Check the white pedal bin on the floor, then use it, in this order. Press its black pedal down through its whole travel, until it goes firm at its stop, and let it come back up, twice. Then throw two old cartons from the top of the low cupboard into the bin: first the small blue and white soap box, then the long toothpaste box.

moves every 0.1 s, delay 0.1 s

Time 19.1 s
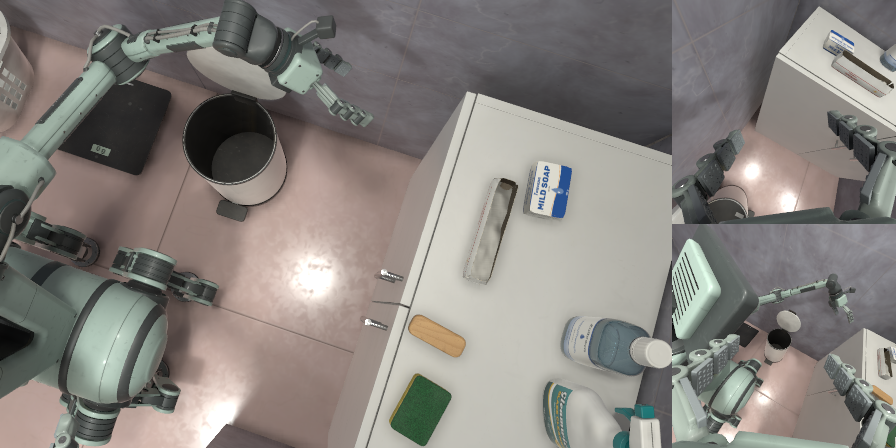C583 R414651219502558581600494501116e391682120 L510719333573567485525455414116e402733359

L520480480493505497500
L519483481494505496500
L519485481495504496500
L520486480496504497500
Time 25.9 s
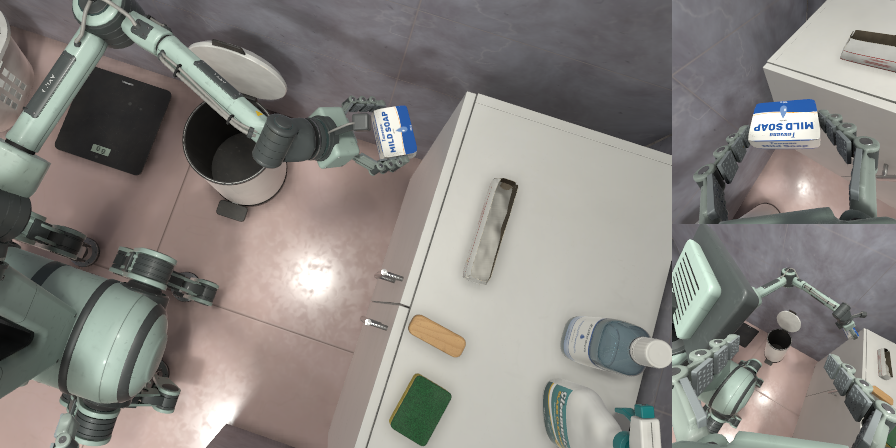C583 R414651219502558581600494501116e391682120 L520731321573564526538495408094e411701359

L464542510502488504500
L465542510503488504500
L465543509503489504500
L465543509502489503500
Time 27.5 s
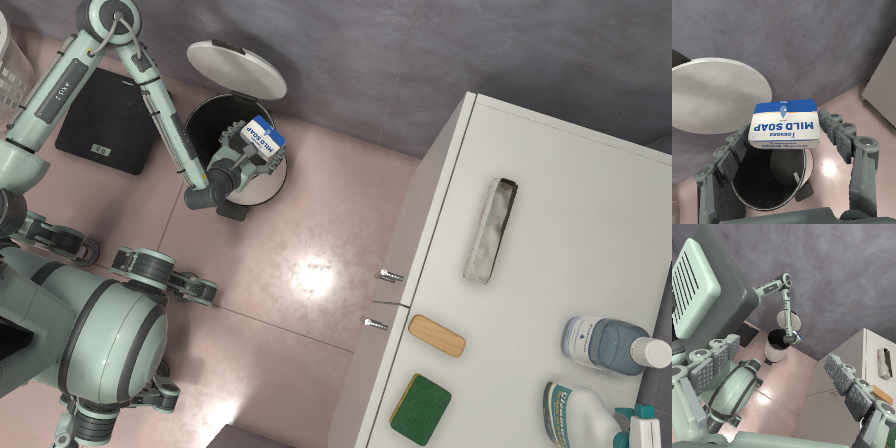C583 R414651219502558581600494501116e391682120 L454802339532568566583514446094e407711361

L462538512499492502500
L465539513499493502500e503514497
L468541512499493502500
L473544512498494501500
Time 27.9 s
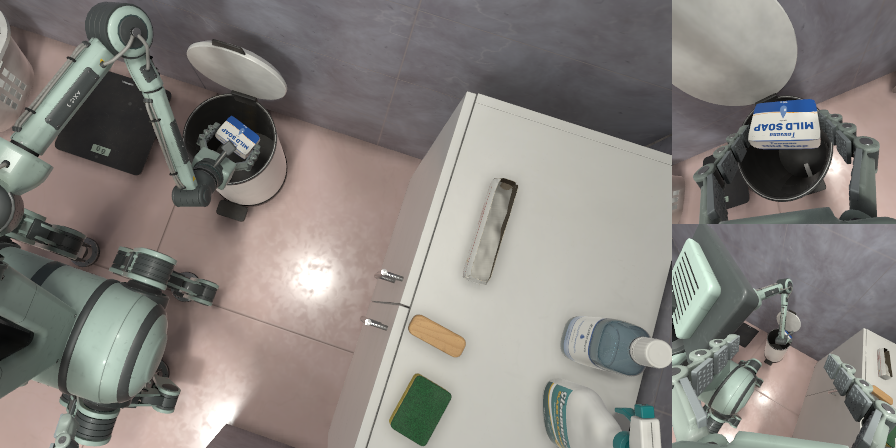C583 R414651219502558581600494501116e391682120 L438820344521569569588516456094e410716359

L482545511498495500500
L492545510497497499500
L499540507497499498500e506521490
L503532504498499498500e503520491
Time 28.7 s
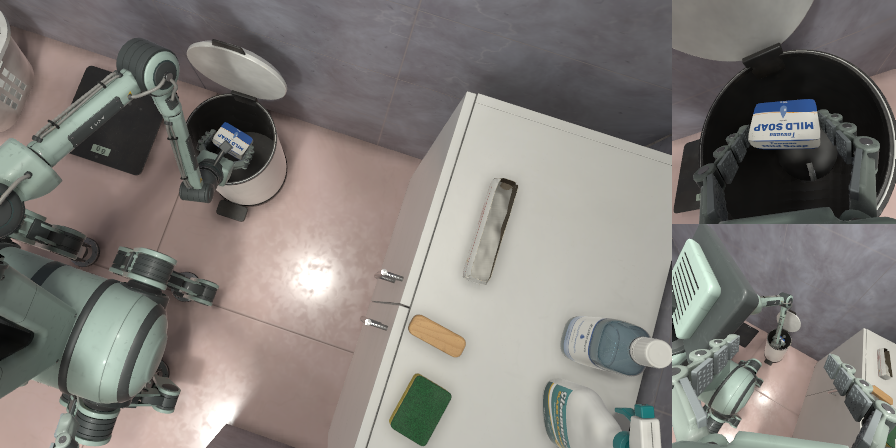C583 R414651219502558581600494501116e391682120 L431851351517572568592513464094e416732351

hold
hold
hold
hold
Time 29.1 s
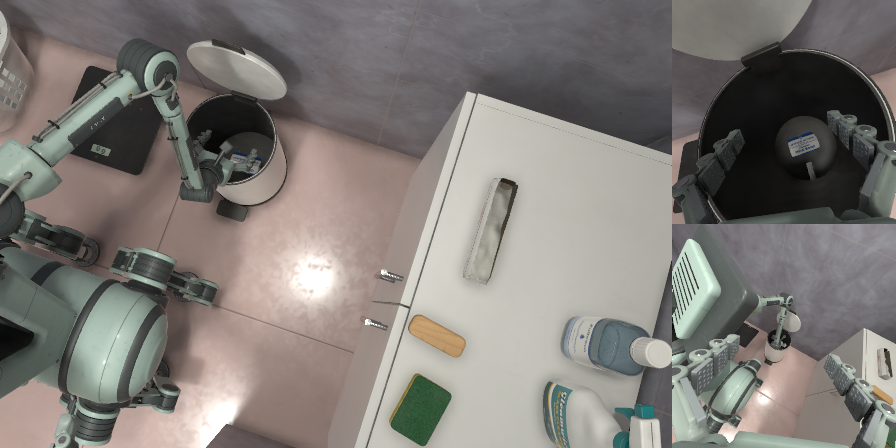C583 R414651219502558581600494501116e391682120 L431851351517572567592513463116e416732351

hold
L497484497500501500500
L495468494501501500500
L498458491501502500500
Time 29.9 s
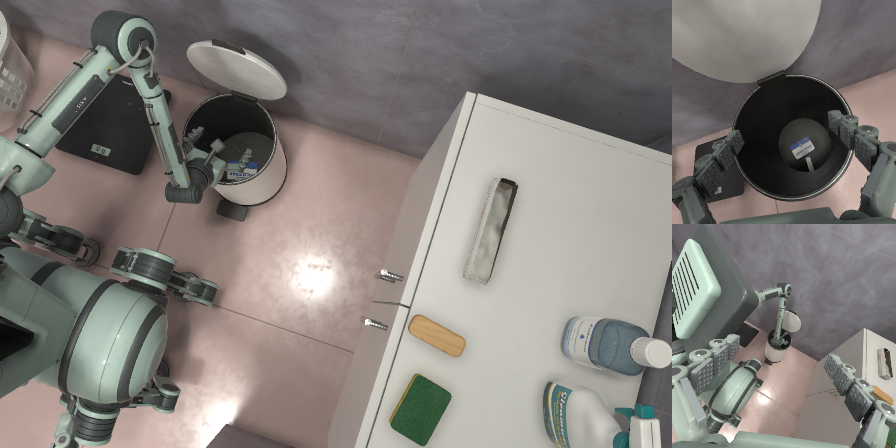C583 R414651219502558581600494501116e391682120 L431828345520572566591512459116e409720359

L530459483500505496500
L532462483500505495500
L534463483499506495500
L536464482499506495500
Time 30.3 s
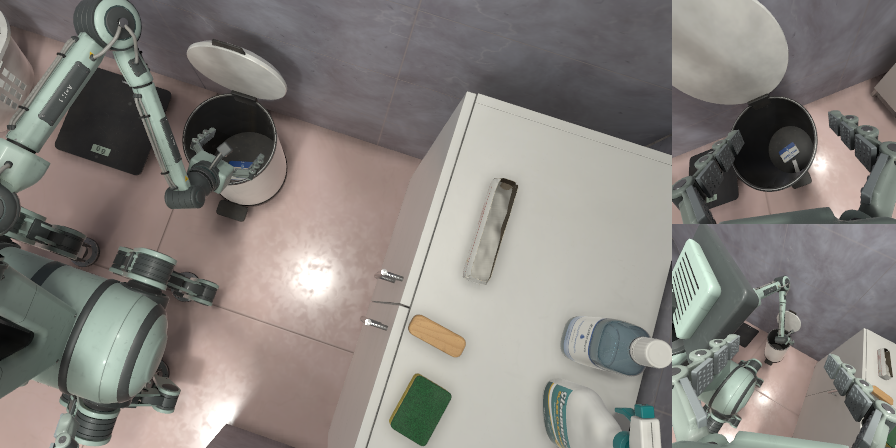C583 R414651219502558581600494501116e391682120 L443810338529571564588506452116e405714362

L537465481498506495500
L537466481498506495500
L537466482498506495500
L536466481498507495500
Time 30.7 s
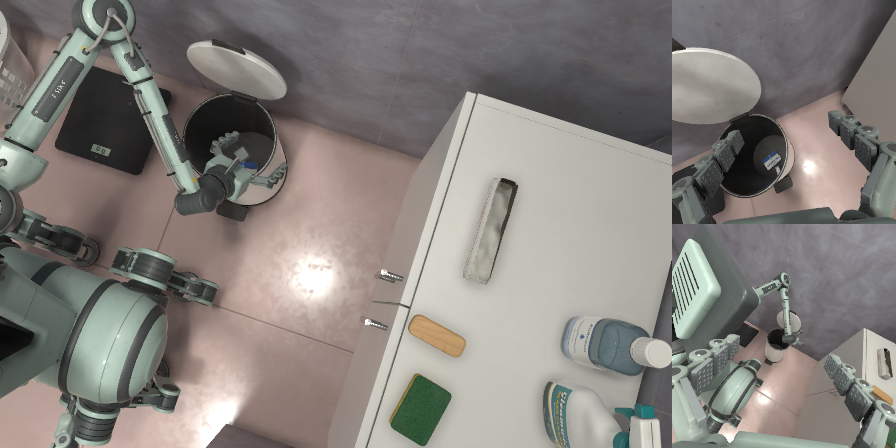C583 R414651219502558581600494501116e391682120 L459794330540571558583499445116e404711363

L536465481498507495500
L535465480498506495500
L535466480498506495500
L534465480498506496500e514495493
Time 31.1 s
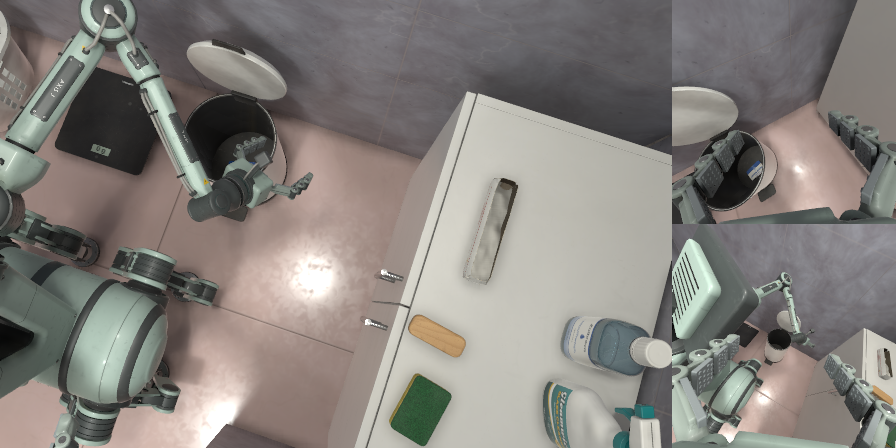C583 R414651219502558581600494501116e391682120 L475779321550569552577491437116e407710361

L534464479498506496500e515493492
L533464479499506496500
L532464479499506496500
L531464478499505496500
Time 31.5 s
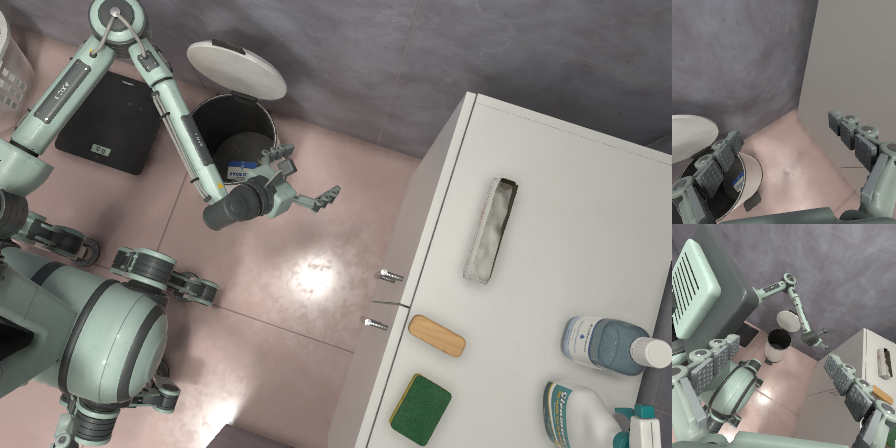C583 R414651219502558581600494501116e391682120 L490763312558568545571486431116e414708358

L531463478499505497500
L531463478499505497500
L530463477499504497500
Re500501500 L529463476499504497500e521489481
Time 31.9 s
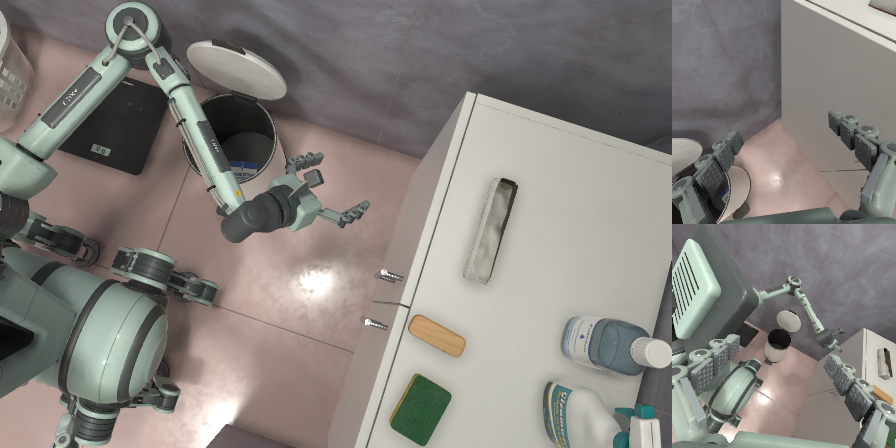C583 R414651219502558581600494501116e391682120 L504747302564566539564482426116e422706352

L529463476500504498500e522487478
L529465475501503498500e522489477
L530466474501503498500e523488473
L530467473502502499500e524485468
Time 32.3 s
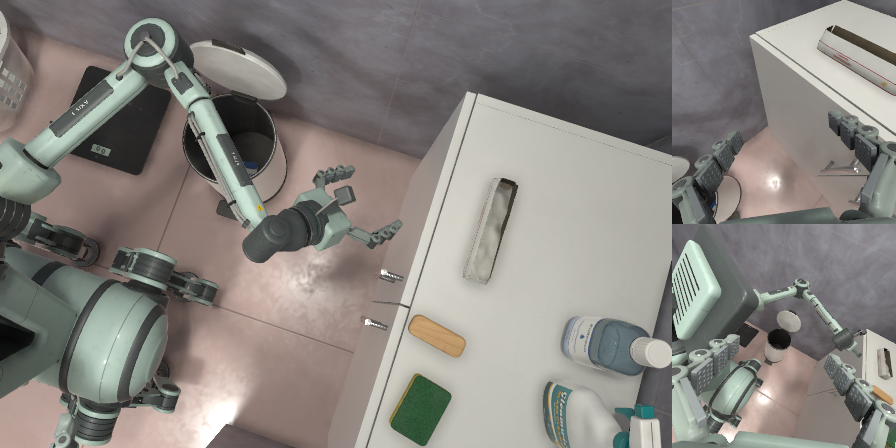C583 R414651219502558581600494501116e391682121 L517731291568564536560480423116e432701342

L531468472503501500500
L531471470504500500500
L531472469504499500500
L529476470505498500500
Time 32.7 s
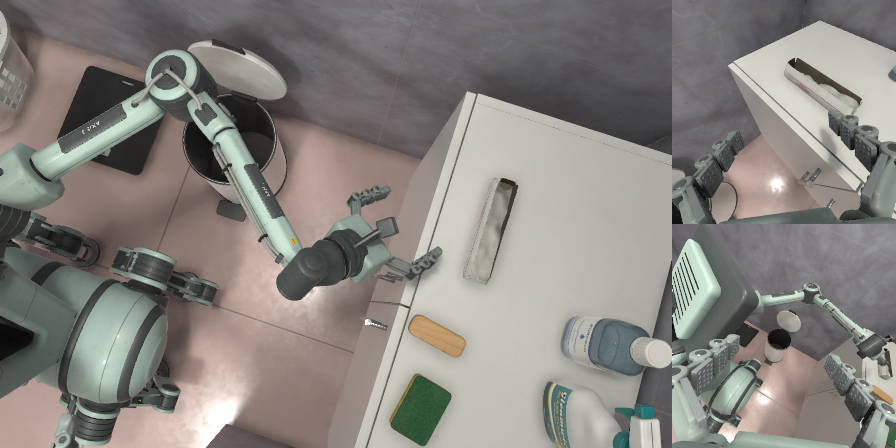C583 R414651219502558581600494501116e391682120 L531717279568563538559484421116e443694325

L527480473506497500500
L525486476507497500500
L523491479507496500500
L521500485507495500500
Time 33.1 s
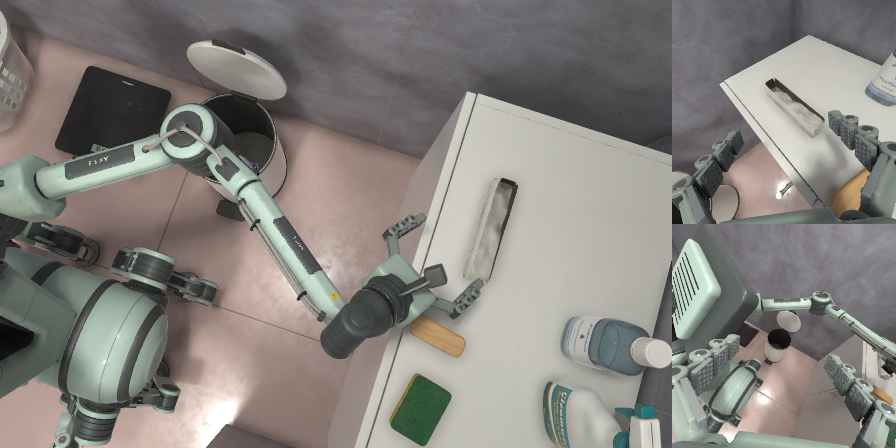C583 R414651219502558581600494501116e391682121 L543707266564561546563492423116e451689302

L520508492506496500500
L518515499504497500500
L514518503503498499500
L508513503
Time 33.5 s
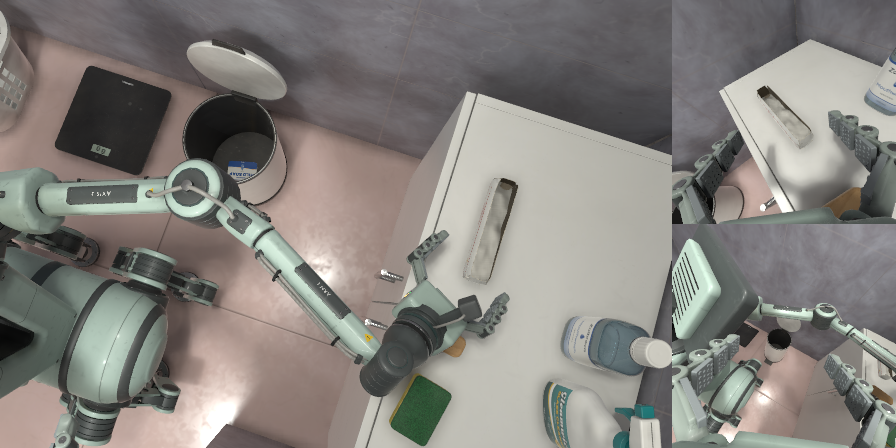C583 R414651219502558581600494501116e391682121 L552710262560558555568499427116e453689284

hold
hold
hold
hold
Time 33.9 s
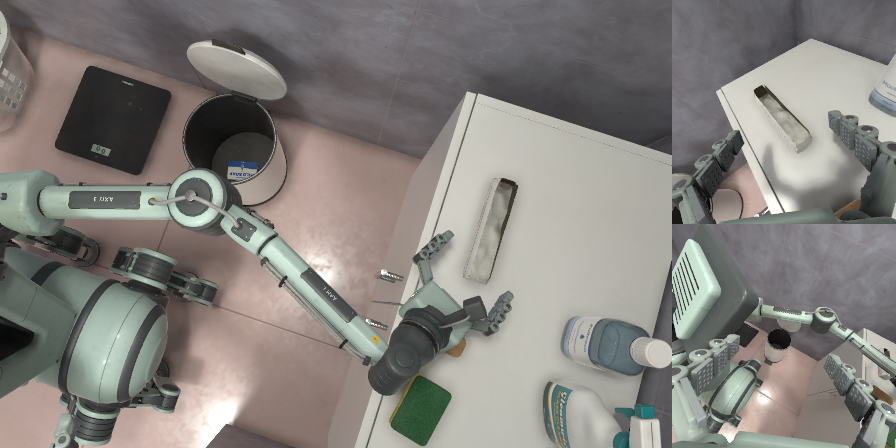C583 R414651219502558581600494501116e391682120 L554713263560556557569500427116e453691283

hold
L506509506500498500490
L512518512500497500500
L514523514500497500500
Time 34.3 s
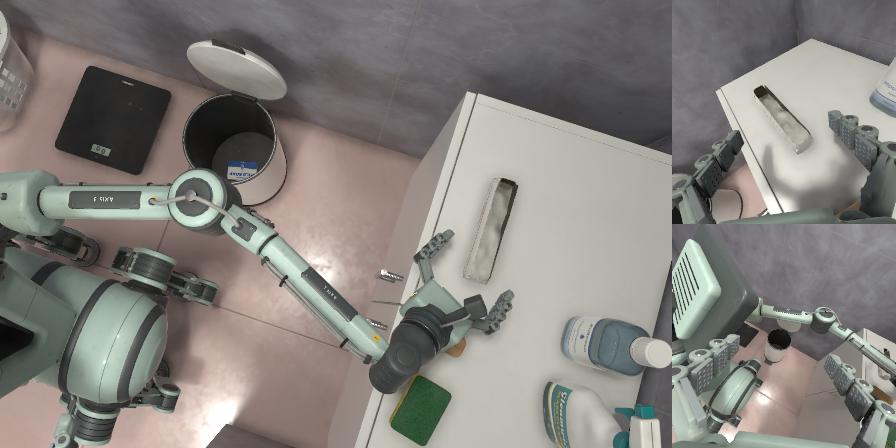C583 R414651219502558581600494501116e391682120 L555714264559556557570500428116e453692282

L513521513500497500500
L510519509
L507517506501499500460
L504513504500500500460
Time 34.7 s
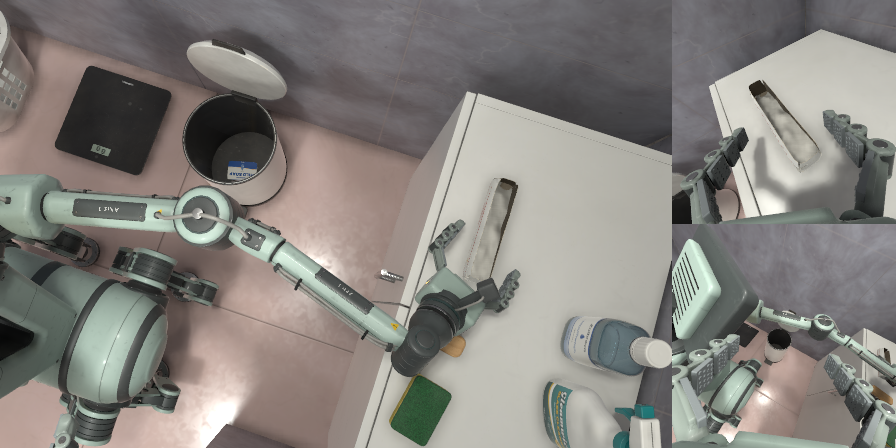C583 R414651219502558581600494501116e391682120 L560724269556557560573500431106e454697278

L502509503500500500460
L501504502500500500460
L501501500500501500460
L500500500500501500460
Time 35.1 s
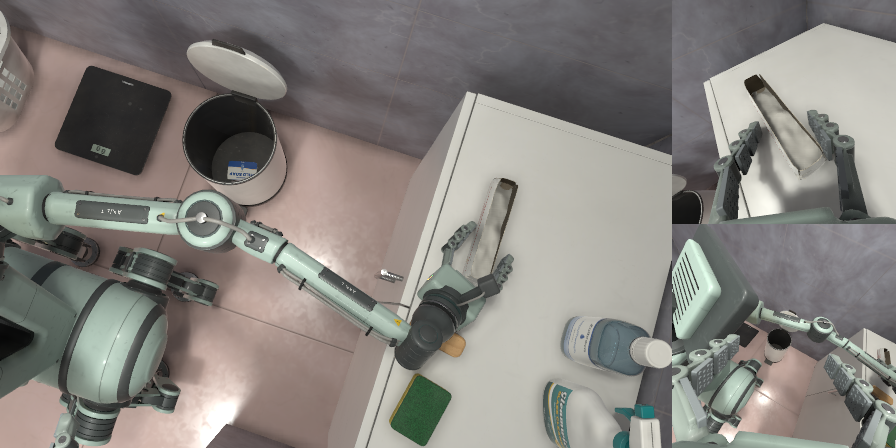C583 R414651219502558581600494501116e391682120 L562728271556557560573500432062e454699277

L500501500500500500460
L500501500500500500490
L500501499500500500490
L500501500500500500490
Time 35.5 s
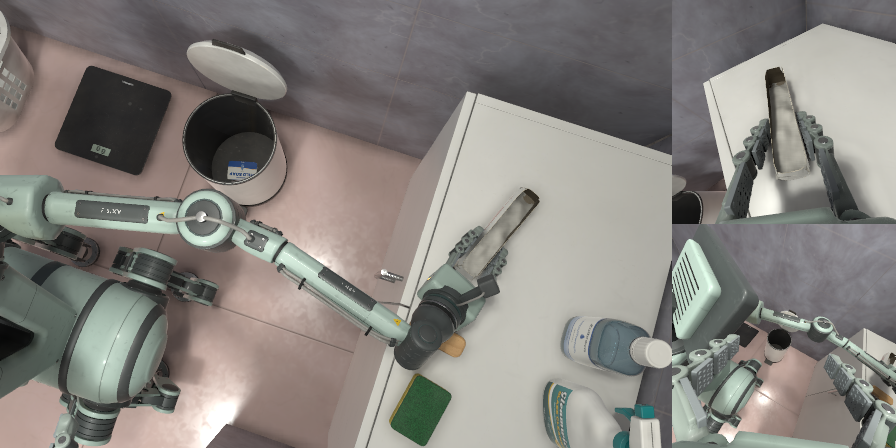C583 R414651219502558581600494501116e391682120 L561728271557556560573500431041e454699278

L500501500500500500490
hold
L500499500
L499492500
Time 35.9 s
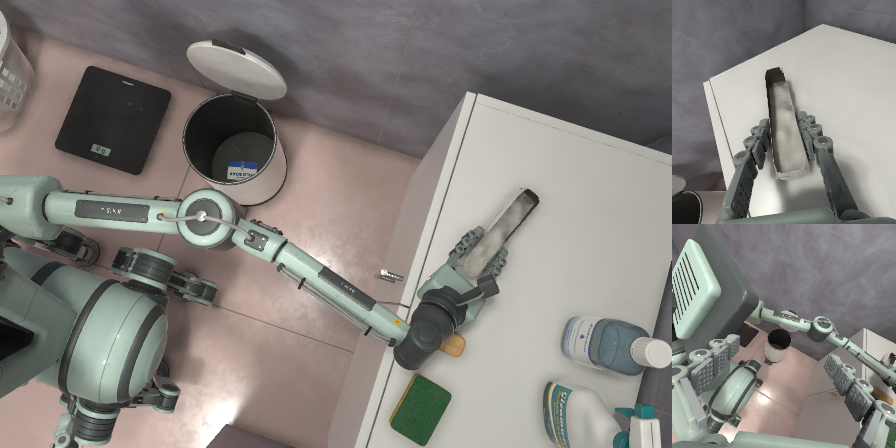C583 R414651219502558581600494501116e391682120 L561728271557556560573500431040e454699278

L497483500
L491474501e499484511
L484471501
L479474502
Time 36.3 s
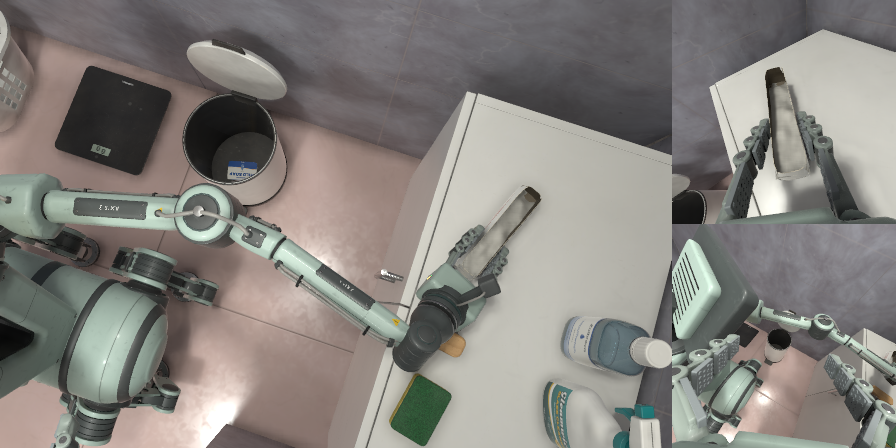C583 R414651219502558581600494501116e391682121 L560721271557557560573500431040e454695280

L478481502
L486490502
L496496501
hold
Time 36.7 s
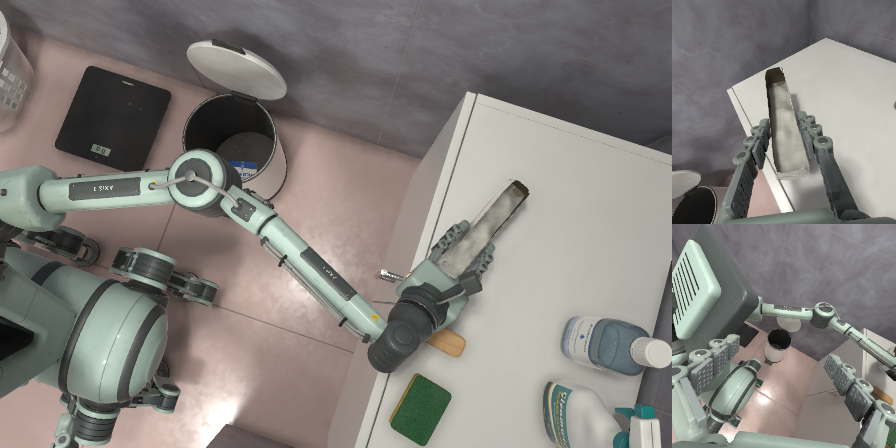C583 R414651219502558581600494501116e391682121 L552713271557557560573500431040e453691290

hold
L496501511499501499500
L490502523497501498500
L484503533496501497500
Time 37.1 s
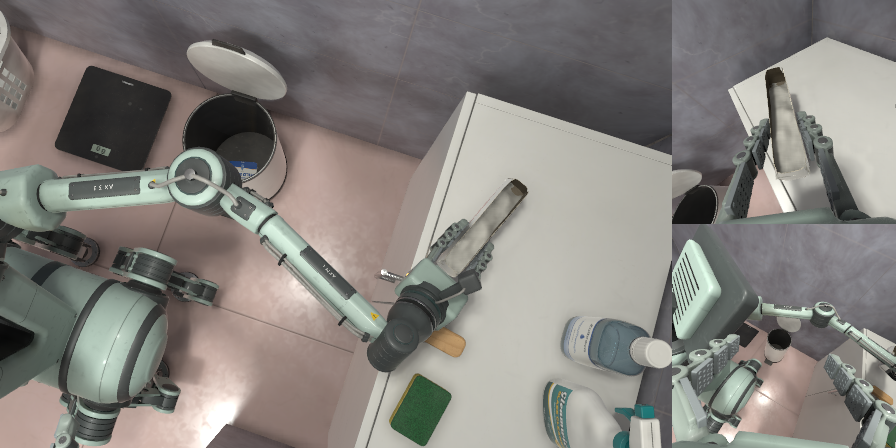C583 R414651219502558582600494501116e391682121 L551713273557557560572499431040e453691293

L480504536496501497500
L475506540495500497500
L471507542495500496500e478506556
L468509541495499496500e472507556
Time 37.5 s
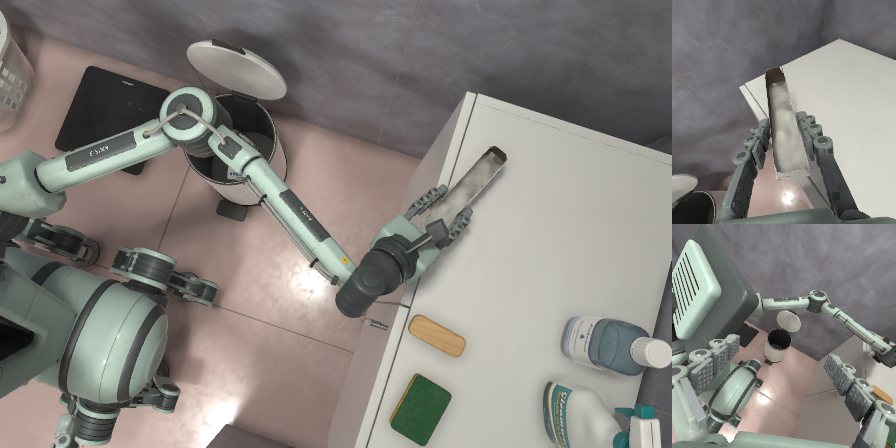C583 R414651219502558582600494501116e391682120 L542715288561557554571491430040e447693316

L465512540495498497500e470510551
L464516537495498498500e468511546
L463521535496498499500
L464527531496497500500
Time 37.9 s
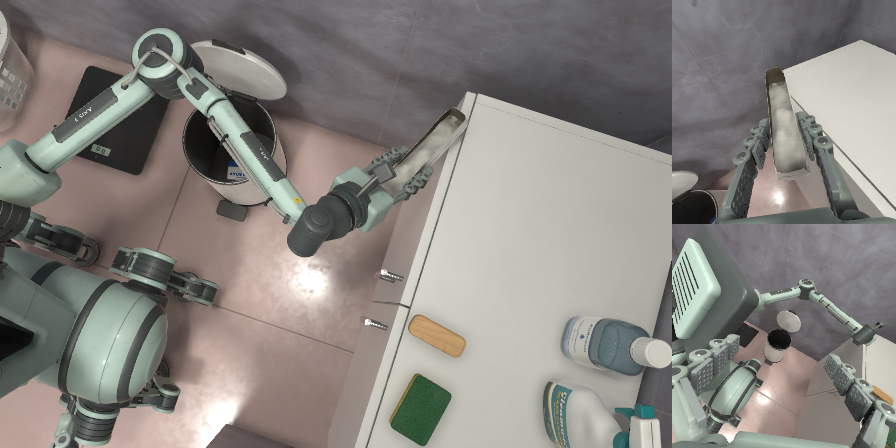C583 R414651219502558582600494501116e391682120 L528720305564558550570481431040e434697339

L465532527496497501500
L466535524496497502500
L466537521496497502500
L465538518497496503500
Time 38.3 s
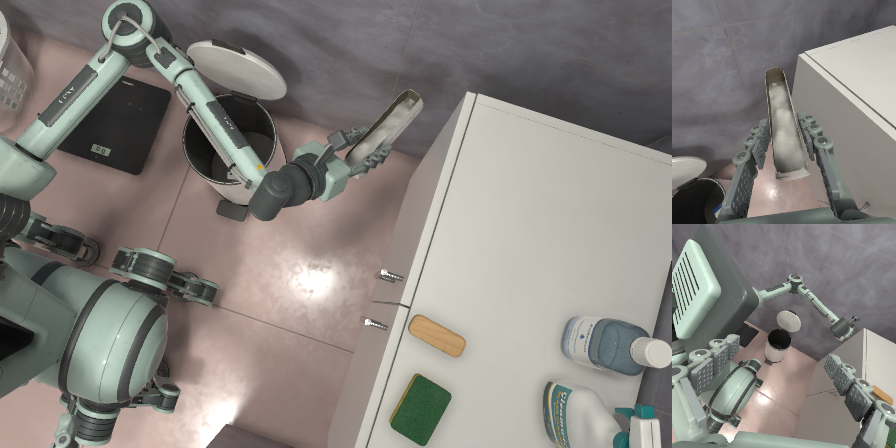C583 R414651219502558582600494501116e391682120 L512734317562561549573478435040e420703353

L464538517498495504500
L464538515498495504500
L464538514498495504500
L464538513498495505500
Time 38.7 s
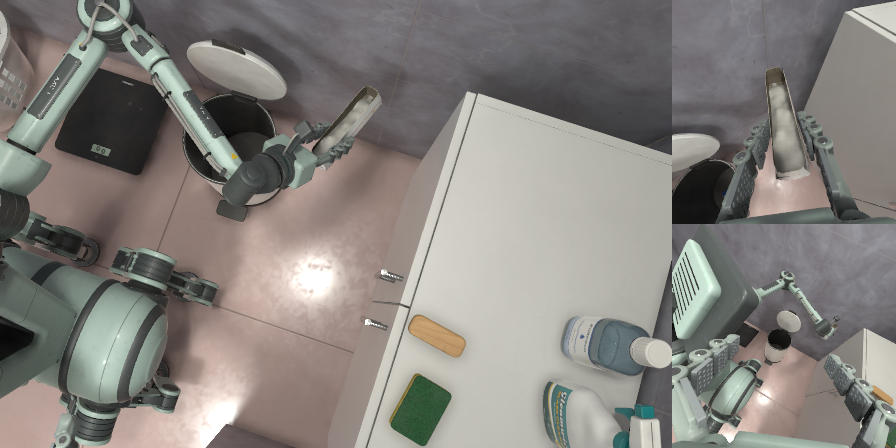C583 R414651219502558582600494501116e391682120 L497751325557565550578478441040e409706361

L463537512498495505500
L462537511498494506500
L462536510498494506500
L461536509498494506500
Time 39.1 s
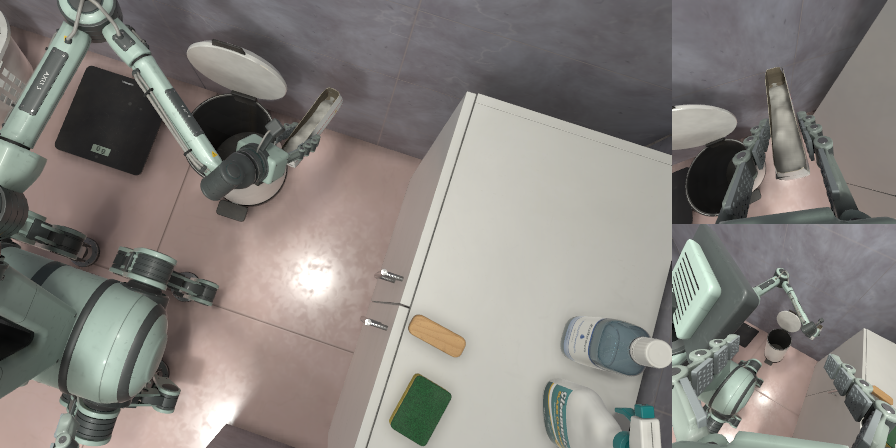C583 R414651219502558581600494501116e391682120 L480768330548571552583483448040e400707365

L461536509497494506500
L461536510497494507500
L461535509497494507500
L460535509496494507500
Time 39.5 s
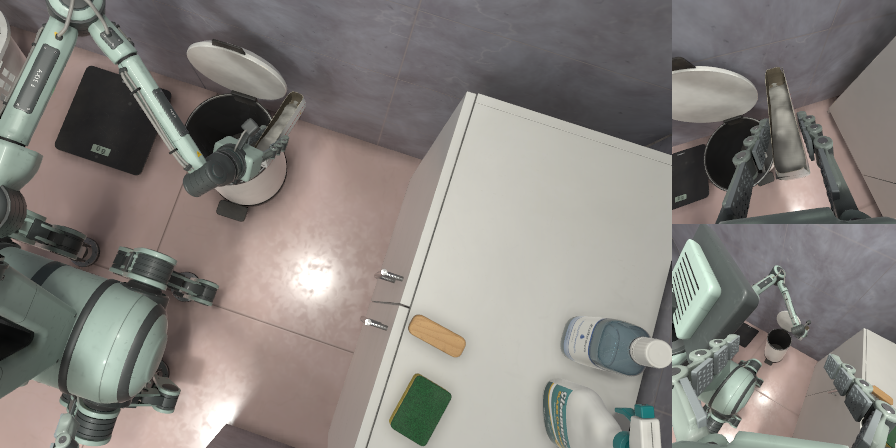C583 R414651219502558581600494501116e391682120 L463784335536577553589489456040e394706367

Re500500500 L461536508496495507500e488501504
L462537509496495506500
L465538509495495506500
L465540509495495507500
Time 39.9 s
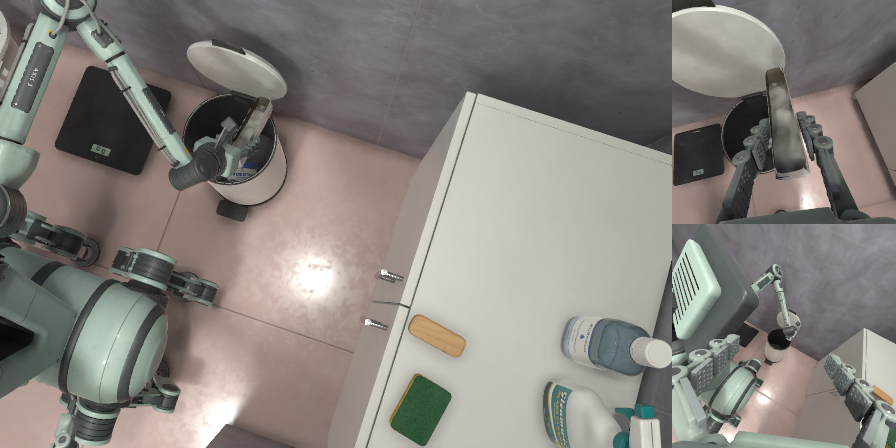C583 R414651219502558581600494501116e391682120 L446800339524583551593495464040e390706368

L469542508495495506500
L475545509495496505500
L480547508494497505500
L487548508495498504500
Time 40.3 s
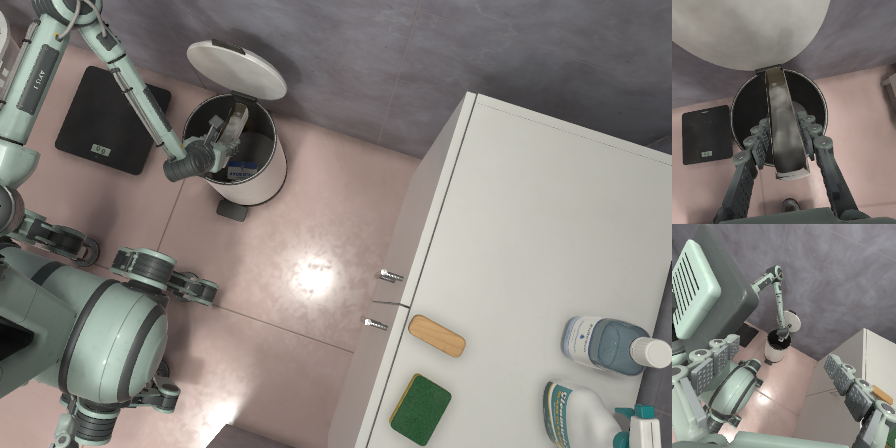C583 R414651219502558581600494501116e391682120 L432820343513588546596501471040e392707368

L494547508496499502500
L499544507497500501500
L501540505497500501500
L503533503498501501500
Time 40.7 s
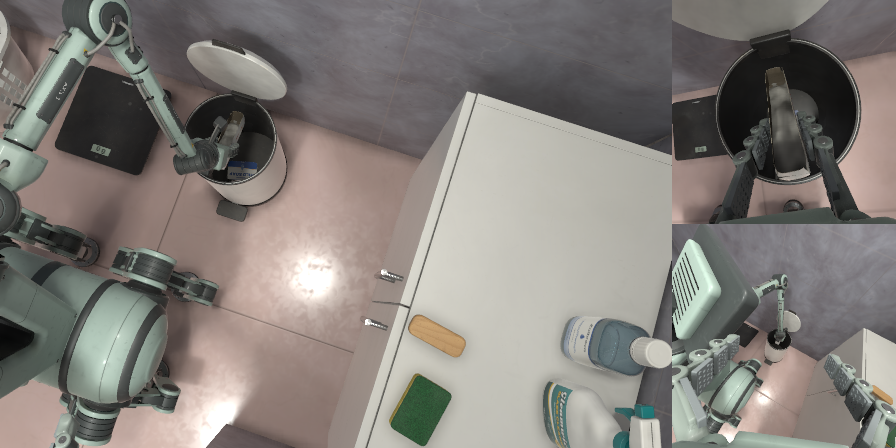C583 R414651219503558581600494501116e391682120 L428841346508591540596504473040e403714363

L504525502498501501532
L503515500
L500506500
hold
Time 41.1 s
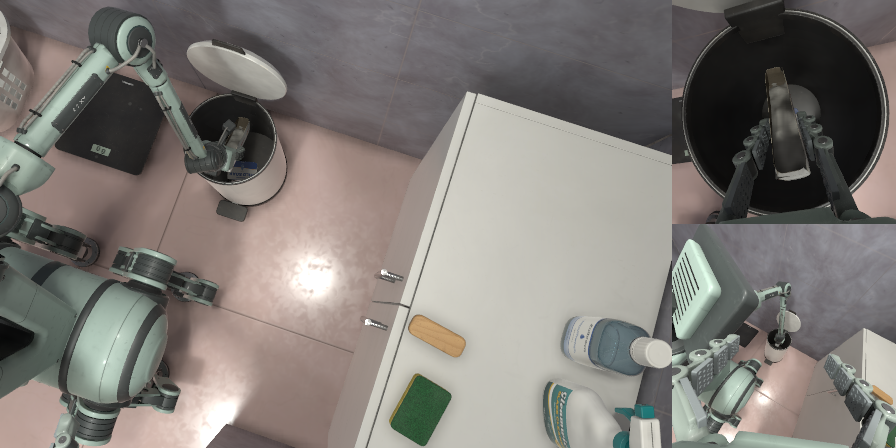C583 R414651219502558581600494501116e391682120 L430853347507593537596504472040e409720359

L500499500
hold
hold
L500500500
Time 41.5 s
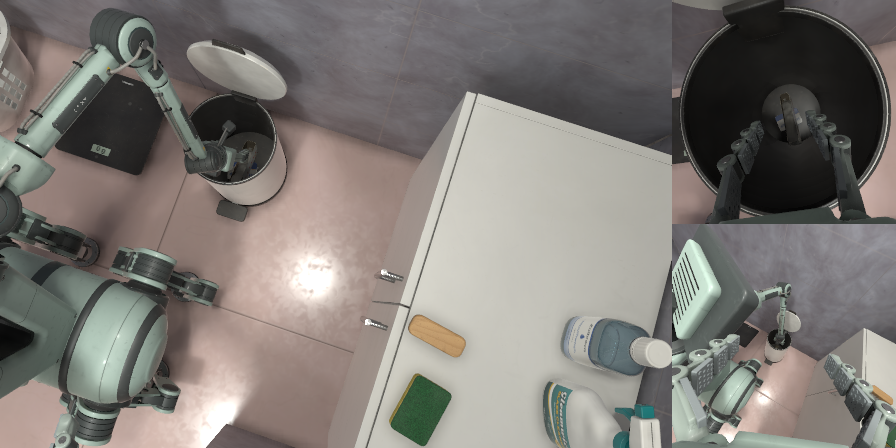C583 R414651219502558581600494501116e391682120 L430853347507593537596504472072e409720359

hold
hold
hold
L499484497501500500500
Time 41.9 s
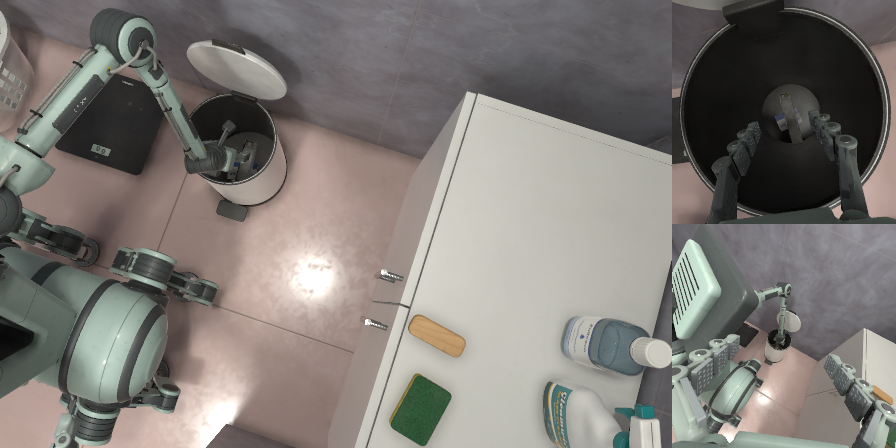C583 R414651219502558581600494501116e391682120 L430853347507593537596504472072e409720359

L498467495502499499460
L499456496503498499460
L500452498504498499460
L501449502505498499500
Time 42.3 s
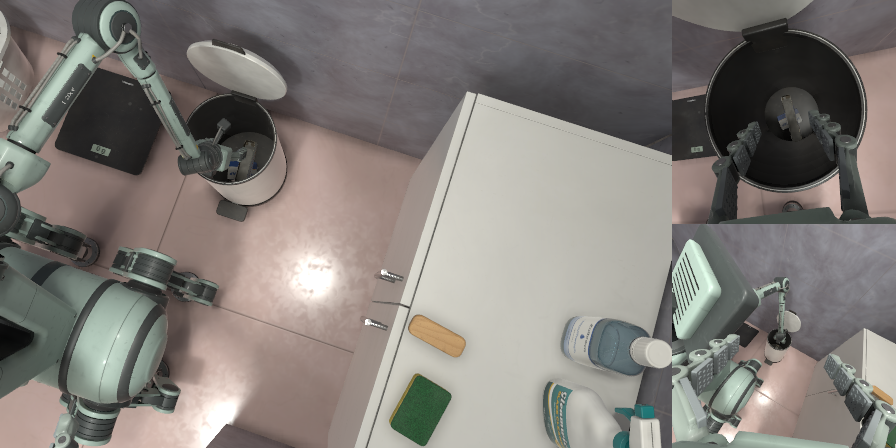C583 R414651219502558581600494501116e391682121 L429841346507591540596504473072e403714363

L503447507506498499500
L504448511506498498460
L505449514507498498460
L506449517508497498462e468488507
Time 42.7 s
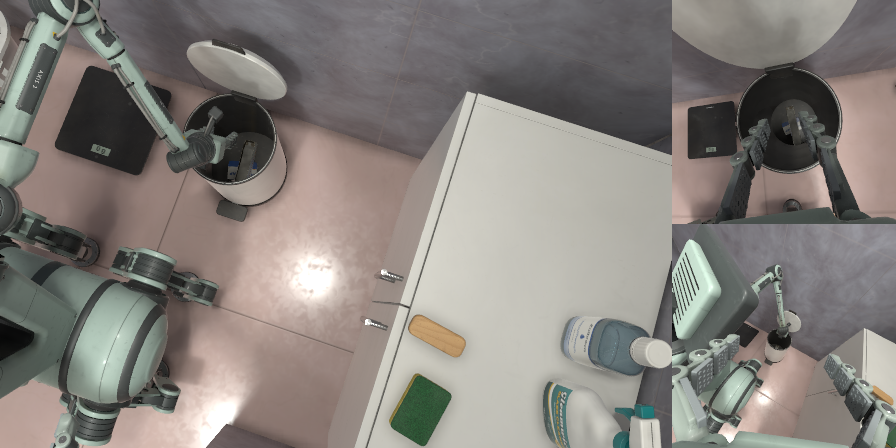C583 R414651219502558581600495501116e391682121 L430818348509588547597503476038e389705369

L507449518508497497500
L507450520507498497500
L508451522508498498500
L509452525508498497500e476495500
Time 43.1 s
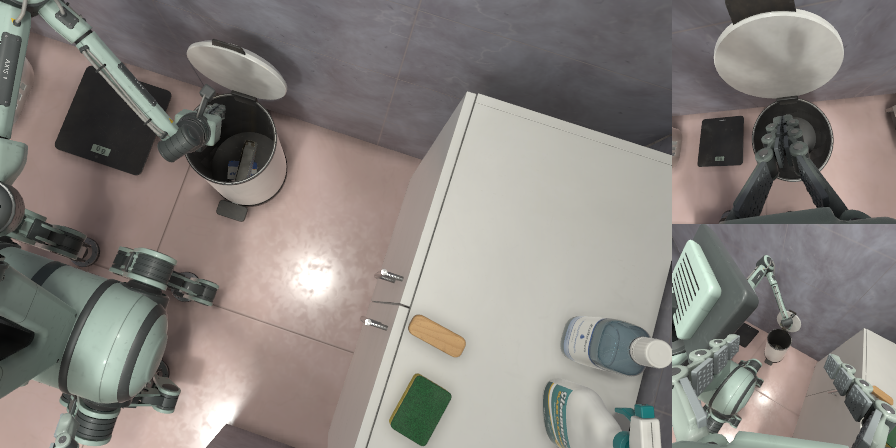C583 R414651219502558581600495501116e391682121 L433796356510582556598502480000e374699371

L510454527508498497500e478495500
L511457532508498497500e482495499
L512463537508497497500e485498499
L515474543508497498500
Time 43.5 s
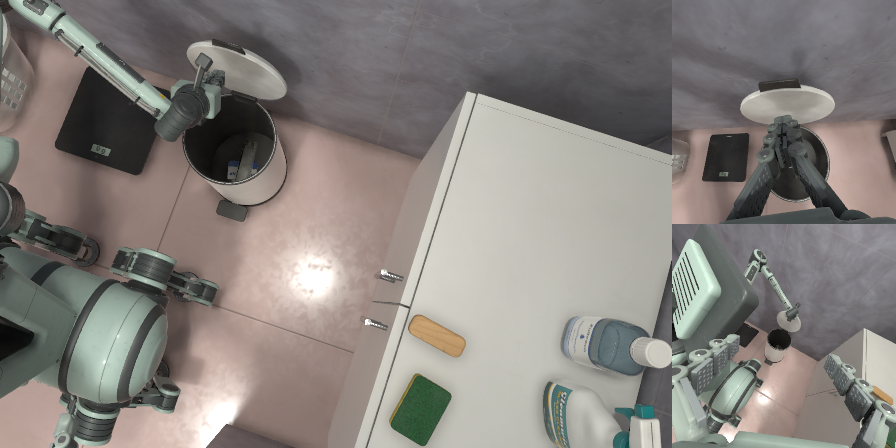C583 R414651219502558581600494501116e391682120 L437775368512575565598500483000e364696371

L517486546507497498500
L517500544505497499500
L514512537503497500500
L509520521e512506501
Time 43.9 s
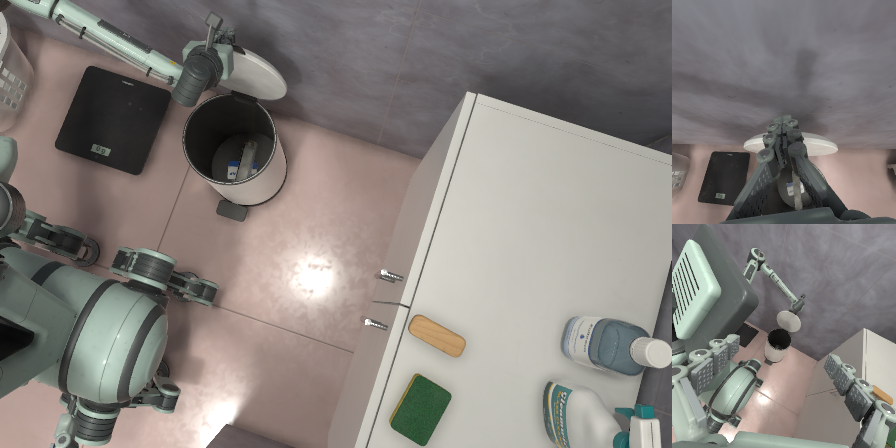C583 R414651219502558581600494501116e391682120 L444769387510569572599499488000e364696371

L502524505500499501500
L497520490499500501500
L493513481498500501500
L491504475497500501500
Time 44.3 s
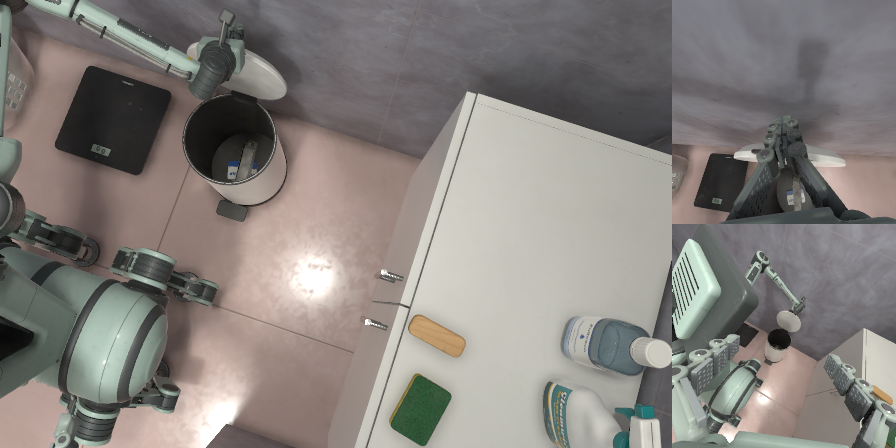C583 R414651219502558581600494501116e391682120 L445778391507569572599501490000e369698371

L489499471497500501500
L488499467496500501500
L487499465495500502540e496503501
L486497464494500502540
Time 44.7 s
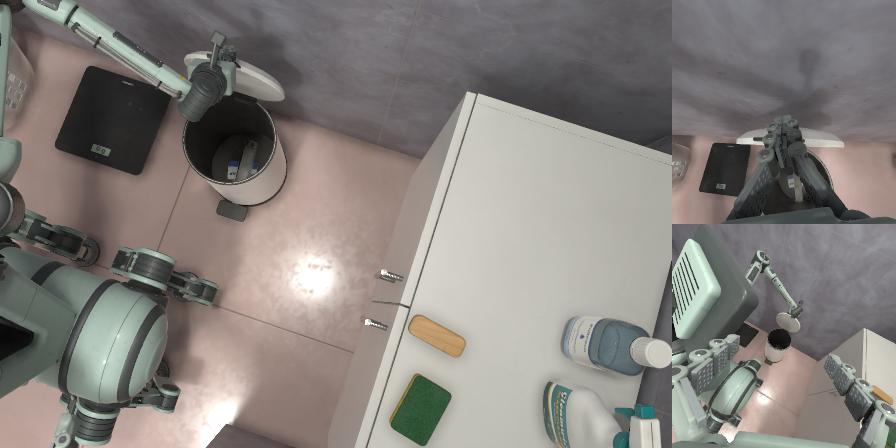C583 R414651219502558581600494501116e391682120 L441779378506572569599501489000e369697371

L486493463492500501540
L485485461490499501540
L485478461489499501540e487502500
L487474464490500501540e487506500
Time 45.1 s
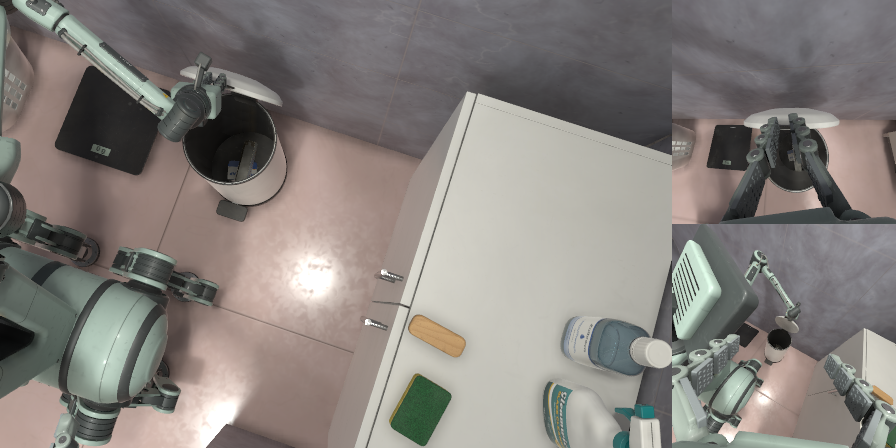C583 R414651219502558581600494501116e391682121 L434775361505580560599502489023e366698371

L489473468490500500540
L491477475492500500540
L493481481494500500540
L496490490496500501536
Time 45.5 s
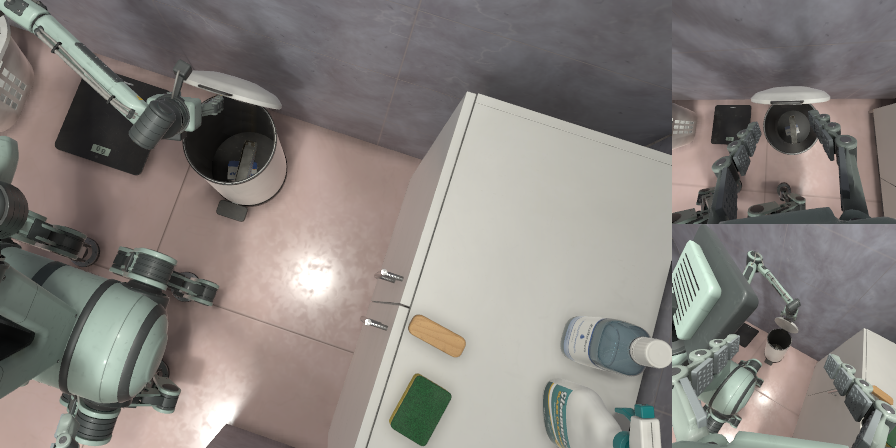C583 R414651219502558581600494501116e391682121 L429763347506587548599500489080e360699371

L499497497
hold
hold
hold
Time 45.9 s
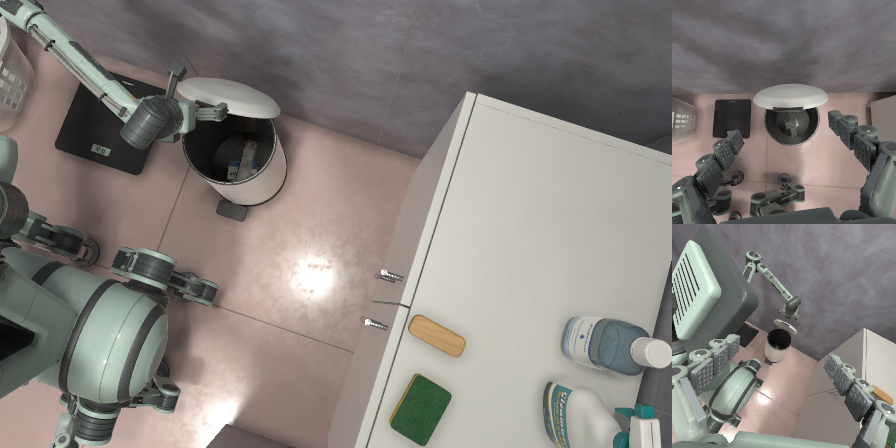C583 R414651219502558581600494501116e391682121 L428761344505589545599500489116e359700371

hold
hold
hold
hold
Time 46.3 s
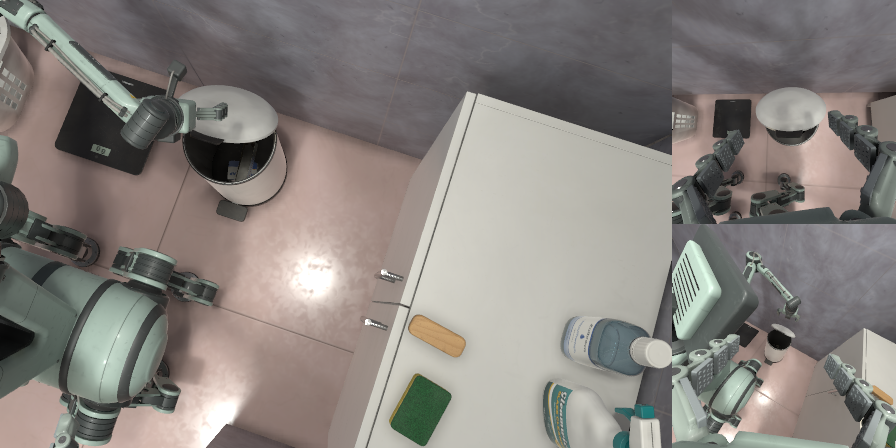C583 R414651219502558581600494501116e391682121 L428761344505589545599500489116e360700371

hold
hold
hold
hold
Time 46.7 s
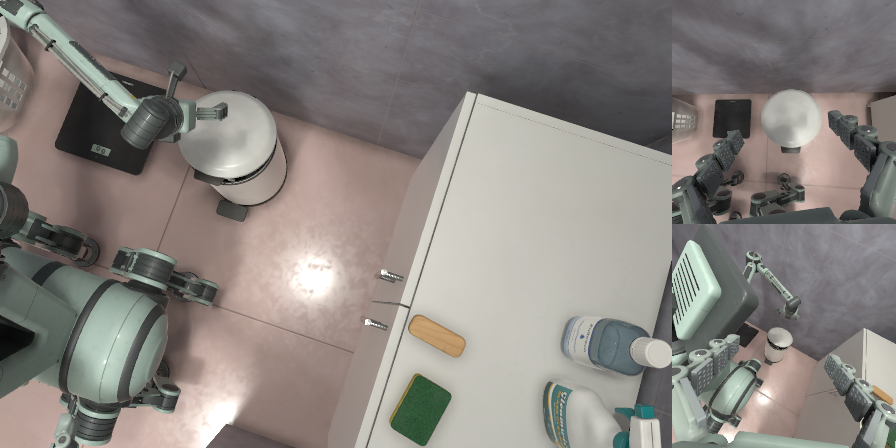C583 R414651219502558581600494501116e391682121 L428761344505589545599500489116e360700371

hold
hold
hold
hold
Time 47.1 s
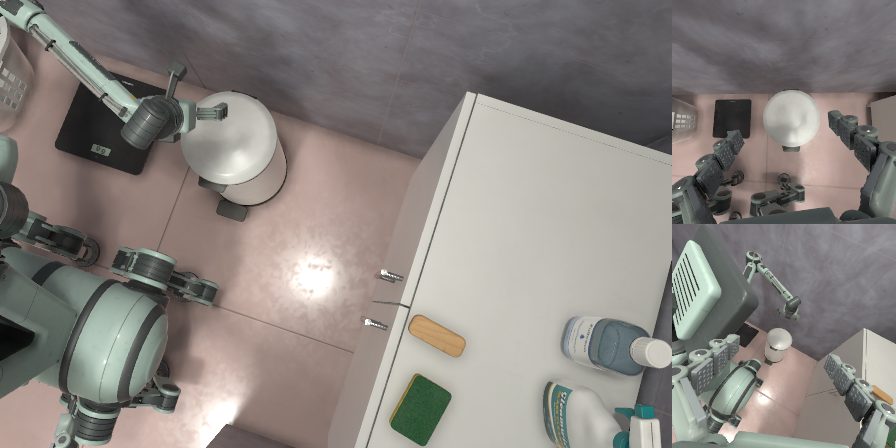C583 R414651219502558581600494501116e391682121 L428761344505589545599500489116e360700371

hold
hold
hold
hold
